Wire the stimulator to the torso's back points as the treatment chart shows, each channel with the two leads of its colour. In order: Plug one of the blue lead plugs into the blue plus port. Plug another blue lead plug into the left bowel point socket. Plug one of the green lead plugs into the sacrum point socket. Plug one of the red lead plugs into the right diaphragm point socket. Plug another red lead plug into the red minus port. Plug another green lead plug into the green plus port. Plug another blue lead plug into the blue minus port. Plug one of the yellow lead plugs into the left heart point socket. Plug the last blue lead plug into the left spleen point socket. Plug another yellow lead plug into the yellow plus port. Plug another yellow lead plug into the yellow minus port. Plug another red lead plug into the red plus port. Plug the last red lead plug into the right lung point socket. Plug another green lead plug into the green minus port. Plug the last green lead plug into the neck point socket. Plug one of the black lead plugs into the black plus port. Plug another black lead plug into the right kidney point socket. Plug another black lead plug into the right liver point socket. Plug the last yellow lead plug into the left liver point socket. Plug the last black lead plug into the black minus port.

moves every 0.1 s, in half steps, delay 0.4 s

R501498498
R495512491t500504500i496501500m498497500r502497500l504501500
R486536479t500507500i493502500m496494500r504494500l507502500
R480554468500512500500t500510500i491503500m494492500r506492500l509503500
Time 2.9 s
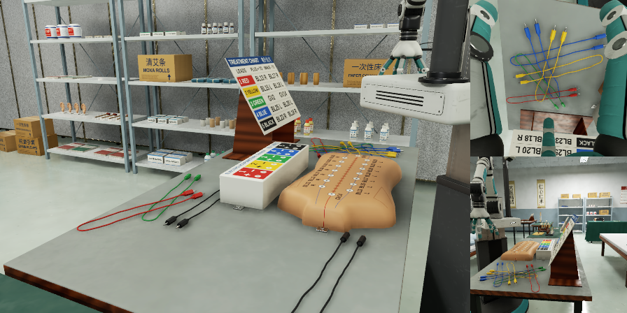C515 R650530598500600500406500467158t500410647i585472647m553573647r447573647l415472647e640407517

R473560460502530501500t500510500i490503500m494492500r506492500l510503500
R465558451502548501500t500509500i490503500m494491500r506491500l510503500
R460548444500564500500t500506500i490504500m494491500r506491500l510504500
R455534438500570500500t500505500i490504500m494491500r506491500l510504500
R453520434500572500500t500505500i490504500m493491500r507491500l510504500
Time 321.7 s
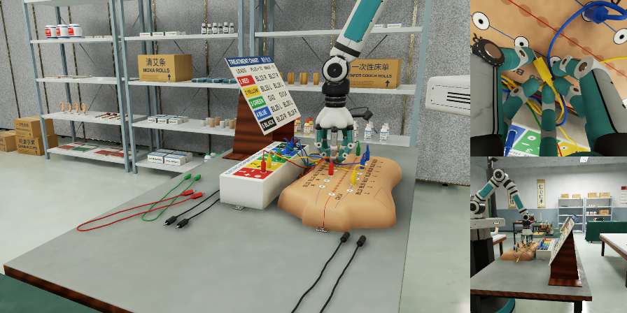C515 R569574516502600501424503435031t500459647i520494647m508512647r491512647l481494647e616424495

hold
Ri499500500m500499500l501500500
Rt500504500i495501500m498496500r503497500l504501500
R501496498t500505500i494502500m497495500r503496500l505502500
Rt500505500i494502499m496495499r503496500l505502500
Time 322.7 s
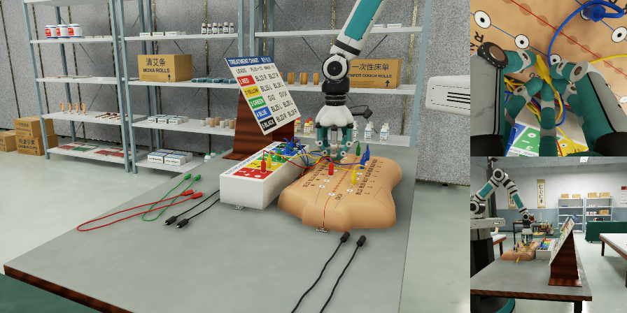C515 R569574516502600501424503435021t500466647i513495647m507508650r492508648l486495648e616424495

R501480498t500505500m499499499
R501474498t500505500
R500464497499500502500t500505500
R493456497497500503500t500505500
R485450493t500505500
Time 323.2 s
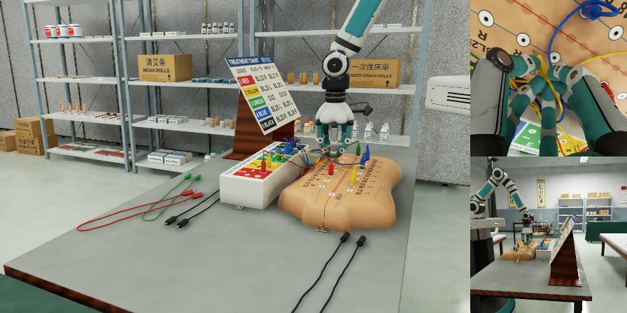C515 R569570516502600501424503435017t500473647i512496647m507509647r494509647l488496648e618422494

R476448488499496502500t500505500
R466452485500478500500t500505500
R458462482500458500500t500505500
R451472481500438500500t500506499
R450480480500424500500t500506497i491503495m494492495r506492495l510504495
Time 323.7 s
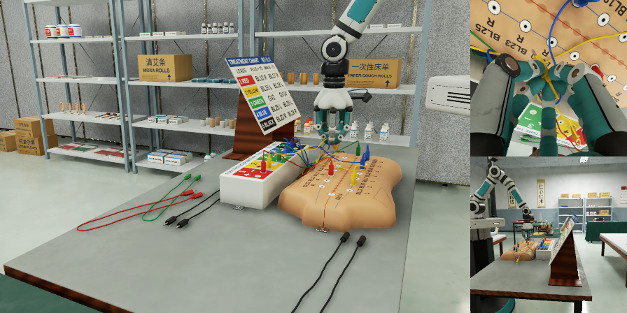C515 R565559515501600500425501434012t500480647i512496647m507509647r494509647l488496647e624417491

R448486478497420500500t500505497i490503495m493491495r506491495l511504495
R448490476497418500500t500504497m493491494r506491494
R447492473499418502500i491503495m493492494r507492494l510503494
R449494471499418502500t500505497i490504494m493491493r507491493l511504493
R451498468499418502500i489504493m492491493r508490493l512504492
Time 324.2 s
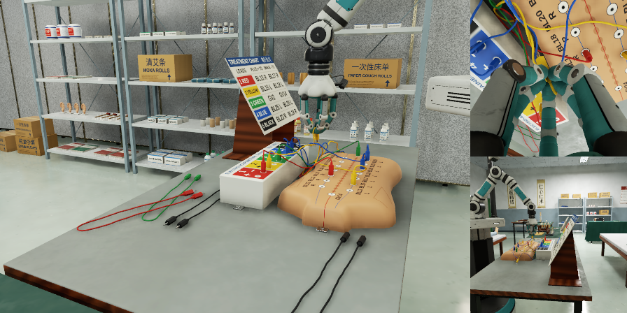C515 R551552510501600500475500403005t500487645i509497646m506507646r494507646l491497646e621418487

R455506466500418503500t500506497i487505492m491490492r508490492l513505492
R464522471502420501500t500507496i486505491m490489491r509489491l514505491
R475536477500424500500i485506490r509488490l515506490
R489538488499442502500t500507496i484506490m489488490r510487490l516506489
R498530496499462502500t500507496i483507489m488487489r511487489l517506488
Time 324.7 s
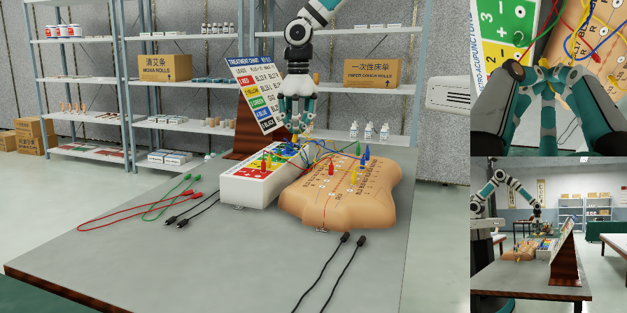C515 R537552502501600500551500414003t500487645i509496646m506505646r495505646l492497646e613424484

R503516500499482502500i482507488m488486488r511486488l518507487
Rt500508495i481507487m487485487r512485487l519507486
Rt500509495i480508486m486485486r513484486l520507486
Rt500509494i479508485m486484485r513483485l521508484
Rt500510494i478508484m485483484r514482484l522508484
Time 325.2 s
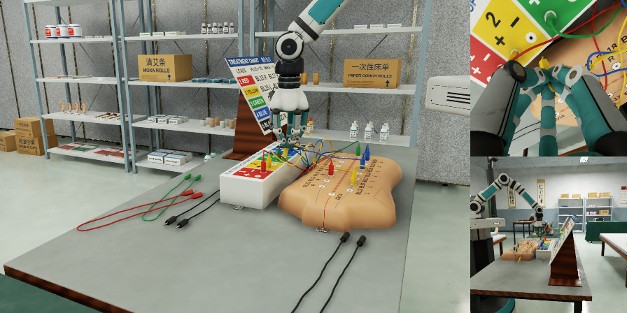C515 R533561499501600500584499447000t500490643i509496646m506505646r495505646l492497646e607429484

R497498503t500511493i477509482m484482483r515481483l523508482
R492498506t500512493i476509482m484481482r515481482l524509482
R490500510501498498500t500512492i475509480m483481481r516480481l525509480
R490502510t500513491i474510479m483480479r516479479l526510479
R488502508t500514490i473510478m482479478r517478478l527510478
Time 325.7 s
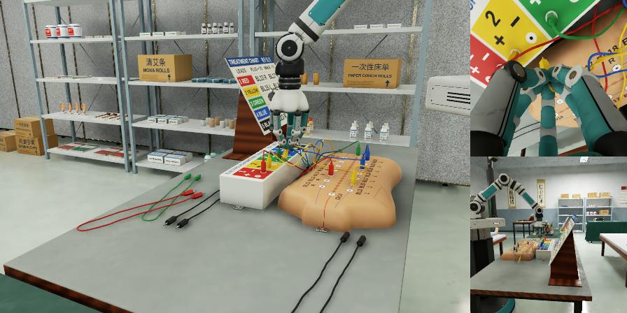C515 R532561499500600500584500446000t500490643i509496646m506504646r496504646l492497646e607429484

R488502508i472510477r517477477l528510477
R491504508t500515490i471511476m481478477r518477476l529510476
R494506508t500516489i470511475m480477476r518476475l530511475
R495502506t500517488i470511474m480476474r519475474l530511473
Ri469511473m479476473r520475473l531511472
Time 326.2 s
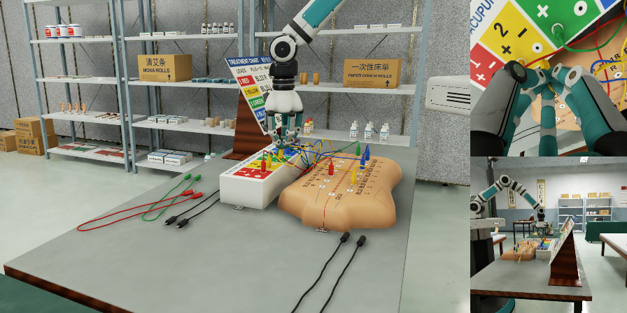C515 R529561502501600500585499447000t500490643i508496646m506504645r496505645l492497646e605432485

Rt500518487i468512471m479475472r520474471l532512471
Rt500519486i467512470m478475471l533512470
Ri467512469m478474470r521473469l534512469
Rt500520485i466512468m478473468r521472468l534512467
Ri465513467r522471467l535513467
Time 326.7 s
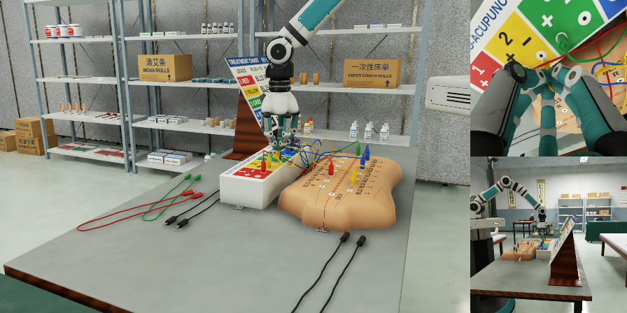C515 R527563503501600500585499447000t500490643i508496646m506504645r496504645l493497646e603434486

Rt500521484i465513466m477473467l535513466
hold
hold
hold
hold
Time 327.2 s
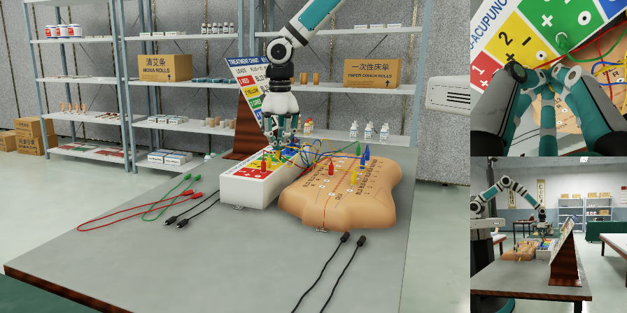C515 R527563503501600500585499447000t500491643i508496646m505503645r496504645l493497646e603434486

hold
hold
hold
R500498500
R499498502
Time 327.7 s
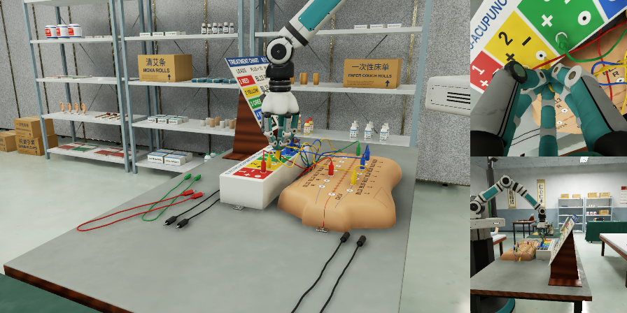C515 R528563503501600500585499447000t500491643i508496646m505503645r496504645l493497646e604434486

R499500502
R501500498
R503502497
R504504495
R503508497
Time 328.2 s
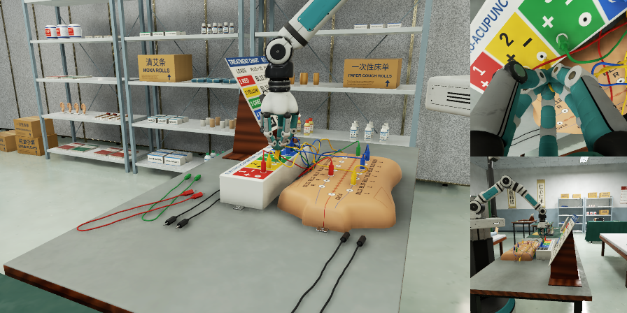C515 R527563503501600500585499447000t500491643i508496646m505503645r496504645l493497646e603435486

R500510500
R496512502
R495512503
R495512503i465512467
R492512504l535512466
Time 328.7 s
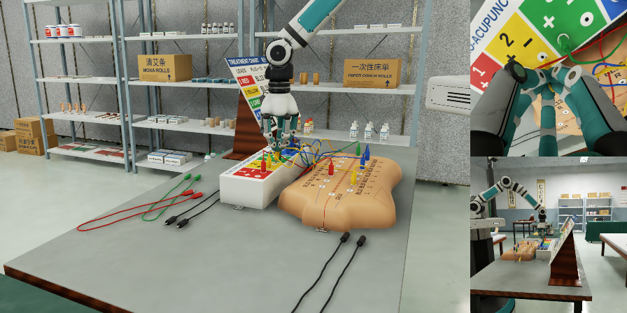C515 R527564503501600500585500447000t500491643i508496646m505504645r496504645l493497646e603435486

R496518502
R502526501
R506532499
R506536499
hold
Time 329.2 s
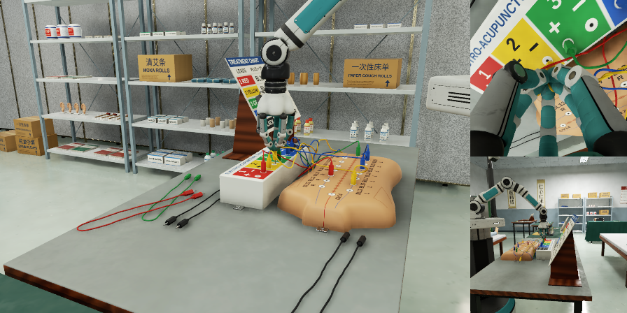C515 R524563504501600501585500447000t500491643i508496645m504504645r496504645l493497646e601437487

Rr522471466
hold
hold
hold
R513526497
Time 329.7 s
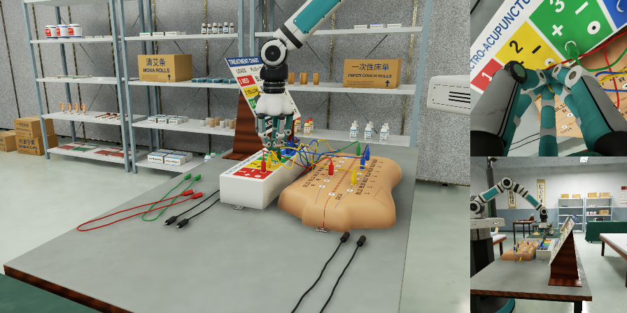C515 R523564504500600501585500447000t500491643i508497645m504504644r495505646l492497646e601438487

R513514497
R510504498
R508494499
R511490496t500520485
R518488491
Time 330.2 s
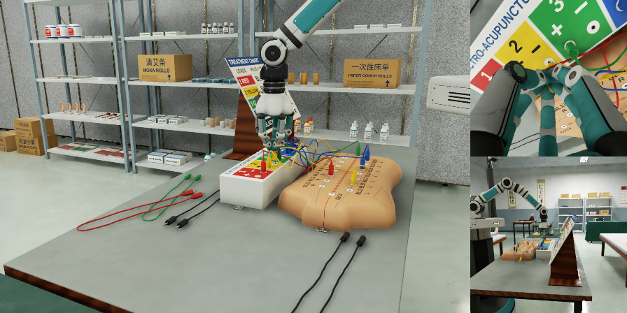C515 R524563504501600501585500447000t500491643i508497645m504504644r495504645l492497646e601437486

R523488488
R523488488
R520492488
R515494491
R509496495
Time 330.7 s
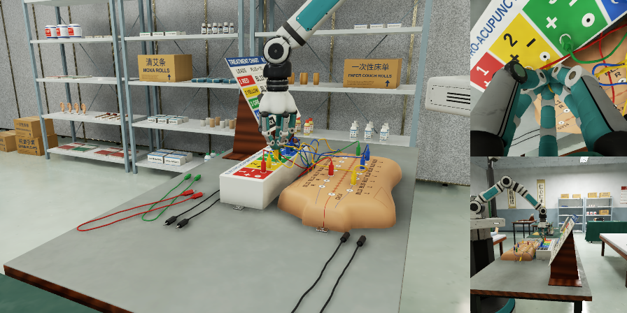C515 R527562502501600500585499447000t500491643i508496645m504504644r496504645l493497646e604434486

hold
hold
hold
R494498501
R487500503
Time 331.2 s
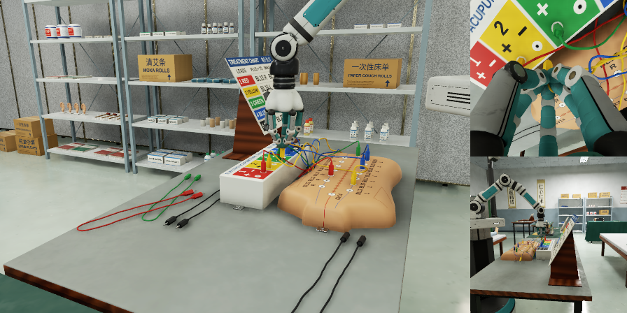C515 R530561501501600500585499447000t500491643i508496645m504504644r496504645l493497646e606431485

R486502504
R486504504
R486504504
R486504504
R493504502
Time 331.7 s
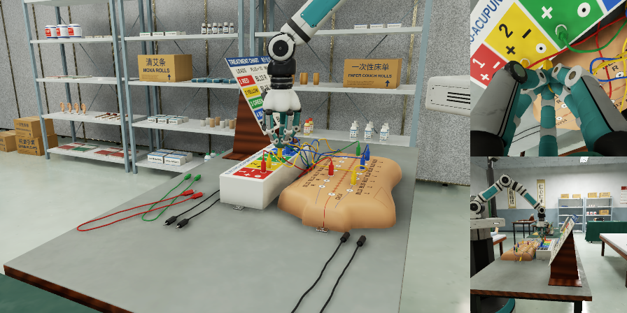C515 R527561501501600500585499447000t500491643i508496645m504504644r496504645l493497646e604433485

hold
hold
R503496500
hold
hold
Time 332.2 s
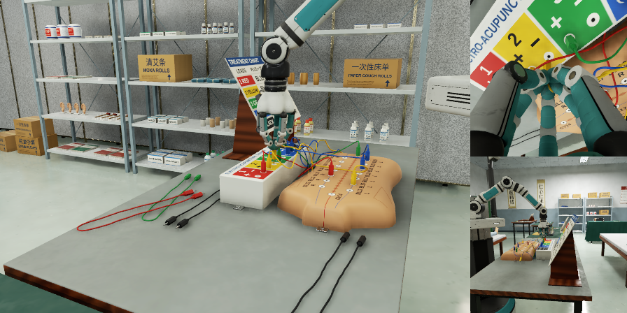C515 R524562502501600500585499447000t500491643i508496645m504504644r496504645l493497646e602436486

hold
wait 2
R502498501
R502500504
hold
R503500500
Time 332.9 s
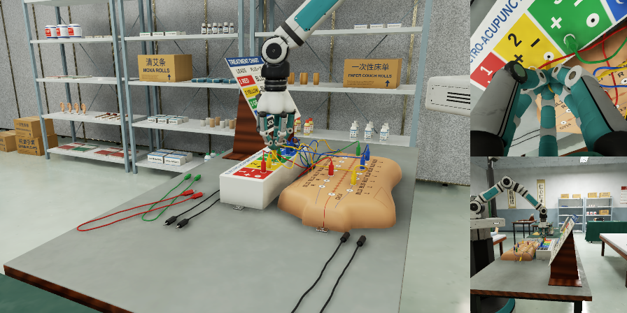C515 R524562503501600500585499447000t500491643i508496645m504504644r496504645l493497646e602436486

R503504497
R504506495
R504508498
R504510501
R503508503
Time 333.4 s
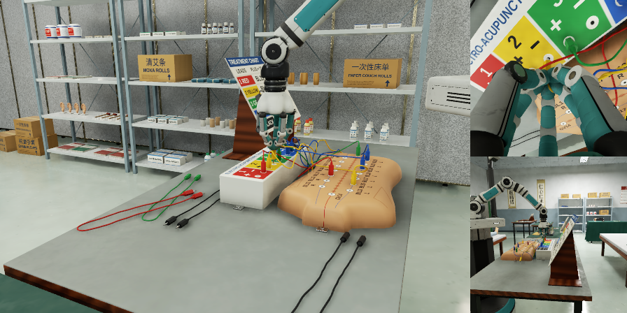C515 R524563503501600500585499447000t500491643i508496645m504504644r496504645l493497646e602436486

R500504503
R502500504
R503500503
R503506503
R503512500
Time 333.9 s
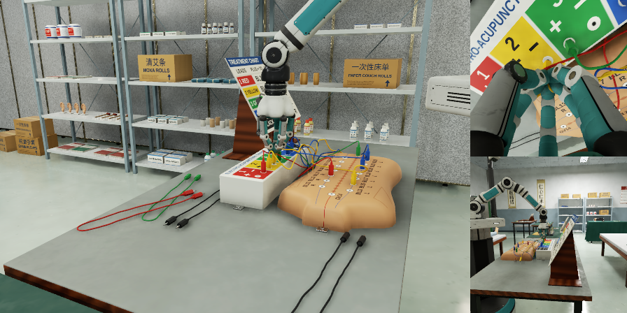C515 R524565503501600500585499447000t500491643i508496645m504504644r496504645l493497646e601437486

R503516500
R503518500
hold
hold
hold
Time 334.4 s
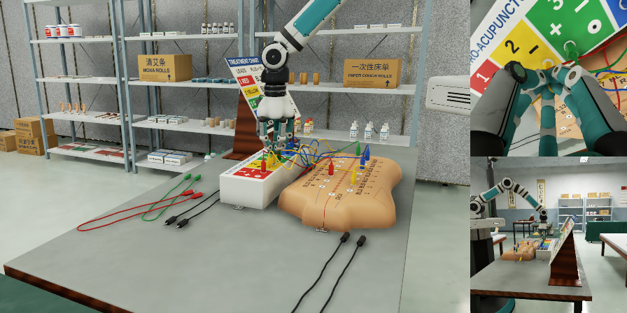C515 R524567504501600500585499447000t500491643i508496645m504504644r496504645l493497646e600438487

Ri466512468m479473469r522472467
R503506500t500513490i475509478m485480479r516480478l526509477
R503504500t500499499i495503494m497498495r503497494l506503493
R503500500t500490504i510498501m507511502r493511501l490498500
R504480498t500488504i513497502m509513502r492513501l487497501
R504456498t500488505i514496503m509514503r491514503l486496502
R504438498t500495502i507498502m507512503r496507502l492497502
R503434500t500499500m503505501r499502501l498499501
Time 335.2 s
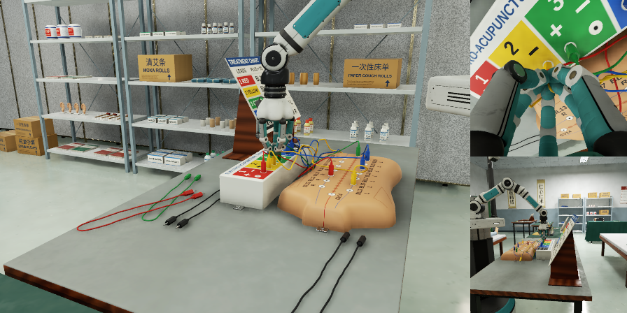C515 R524567504501600500585499447000t500490642i508497644m505506644r495505644l492497645e600439487

R503444500i499500500m500499500r501499500
R501462498m498497500
R501480498
hold
hold
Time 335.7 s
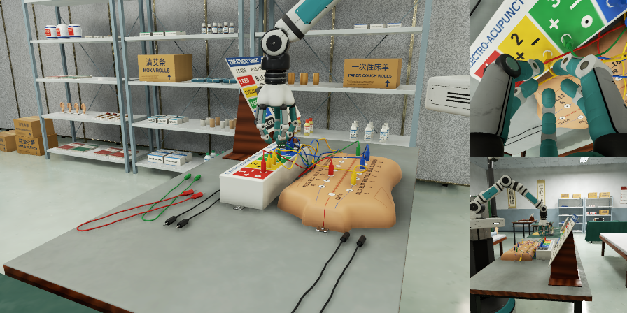C515 R524554504501600500585499447029t500479647i521493647m514520647r487518647l479493647e606431486

hold
R503498500 B500501499
B498505499
B496511500
B494516500
B491522500
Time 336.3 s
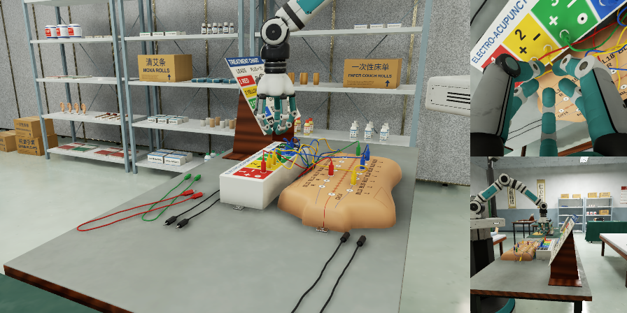C515 R524551504501600500585499447026t500479646i520494647m512517647r488517646l480494647e606430485

B489527500
B488531500
B487535500
B485539500
B484542500
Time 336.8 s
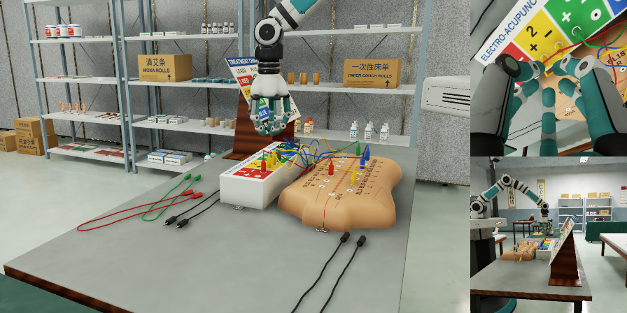C515 R516551497501600500585499447026t500479646i520494647m512517647r488517646l480494647e598431479

B483543500
B483545500
B483546500
B483545500
B483544499
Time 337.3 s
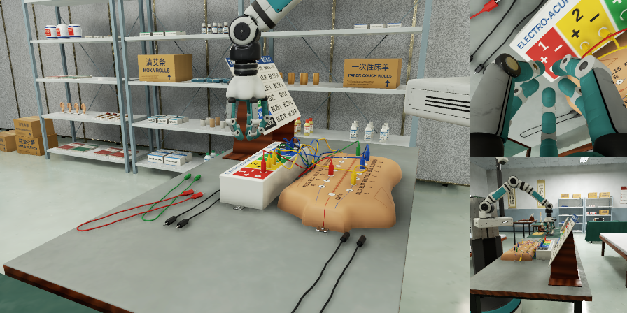C515 R500551484501600500585499447026t500479646i520494647m512517647r488517646l480494647e581431464

B484543499
B484541500
B485538500
B487535500
B489530500
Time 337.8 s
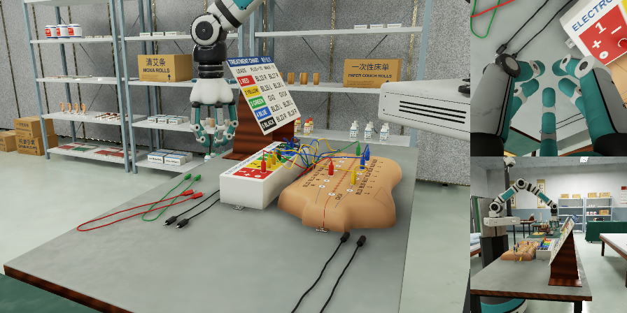C515 R480551467501600500585499447026t500479646i520494647m512517647r488517646l480494647e560430447

B490526500
B492521500
B494515500
B496509500
hold
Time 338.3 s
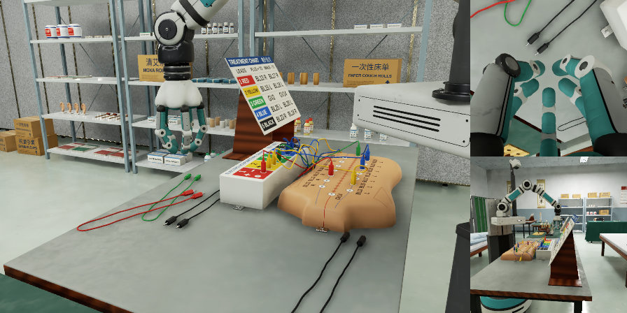C515 R464551454501600500585499447026t500479646i520494647m512517647r488517646l480494647e546430435

hold
hold
hold
hold
hold
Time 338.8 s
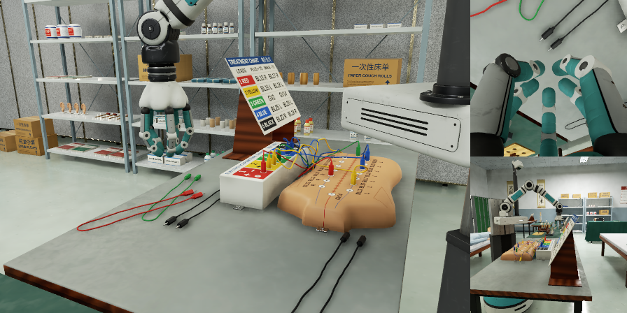C515 R460551450501600500585499447026t500479646i520494647m512517647r488517646l480494647e542430432

hold
hold
R508496522
R512496549500504503500
R516494572500524503500
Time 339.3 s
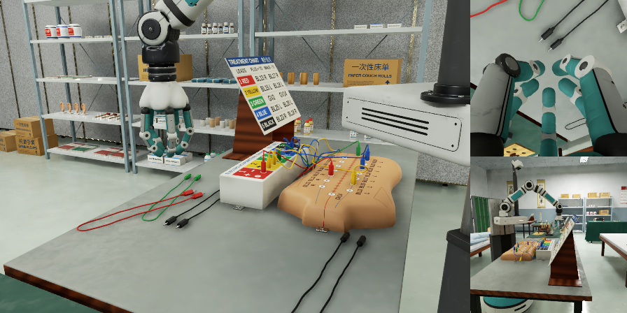C515 R460551450501600500585499447026t500479646i520494647m512517647r488517646l480494647e542430432

R520496586500548500500
R521502597500570500500
R521514597500586500500
R518540582502592501500
R516572562502592501500
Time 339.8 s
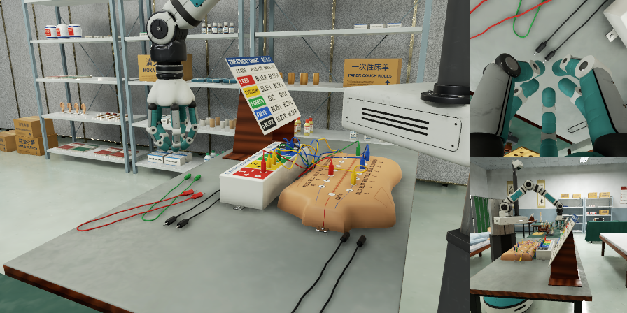C515 R463550465500600500573500432026t500479646i520494647m512517647r488517646l480494647e543431438

R510590542500594500500
R507596526500594500500
R506588518503592500500
R506572515503586500500
R505554509502566501500
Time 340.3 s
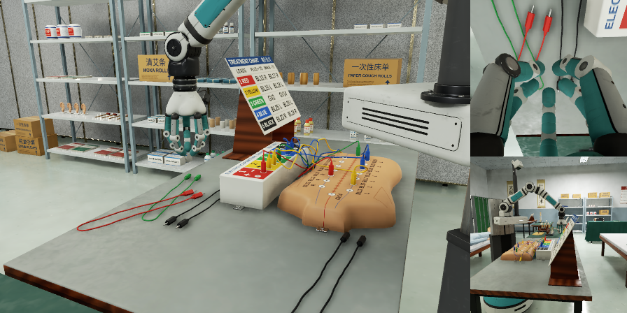C515 R466565485500600499496499400026t500479646i520494647m512517647r488517646l480494647e540441450

R505536507500542503500
R505518504502520501500
R503504500500506500500
hold
hold
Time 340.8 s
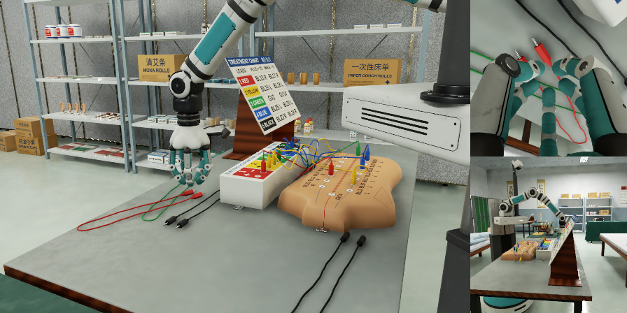C515 R467584489500600500434500425026t500479646i520494647m512517647r488517646l480494647e535453454

hold
hold
R501496498
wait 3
Rt500486500
hold
Rt500485500
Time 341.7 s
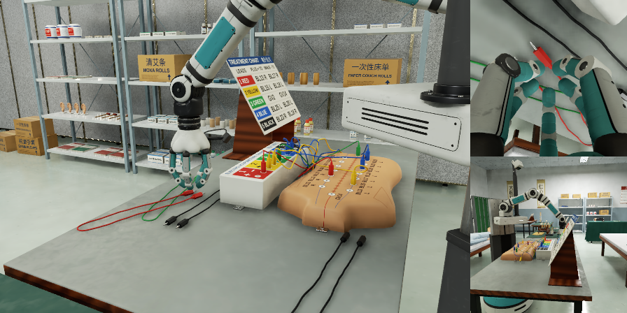C515 R467584489500600500432500427026t500479646i520494647m512517647r488517646l480494647e535453454

Rt500490500
hold
hold
hold
hold
hold
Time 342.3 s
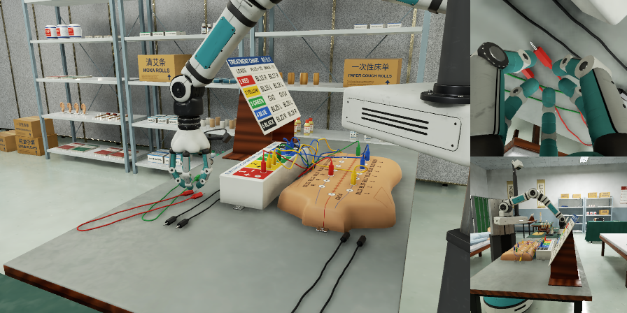C515 R467584489500600500432500427038t500461647i520494647m512517647r488517646l480494647e535453454

R506516499503500500500
R508532499504502498500
R506534499
R503524500
R503516500
R503510500
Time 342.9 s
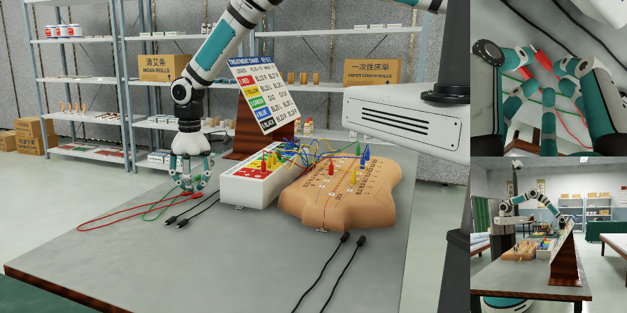C515 R468589489501600501431502427039t500459647i520494647m512517647r488517646l480494647e534456455

hold
hold
Rt500501500
hold
Rt500500501m496494500r504494500
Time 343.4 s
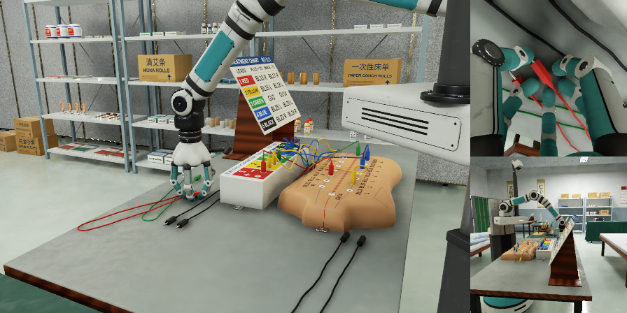C515 R468593490501600502431502427039t500459647i520494647m512517647r488517646l480494647e533459455

Rt500499500
Rr503495500
Rt500500499
hold
hold
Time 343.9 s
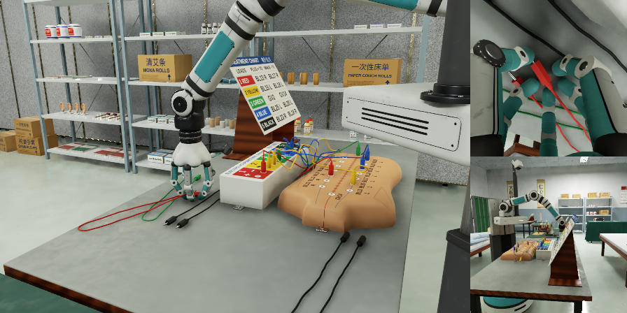C515 R468593490501600502431502427034t500459647i520494647m510514648r490514647l480494647e533459455

hold
Rt500500501
hold
hold
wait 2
R501482498t500500499
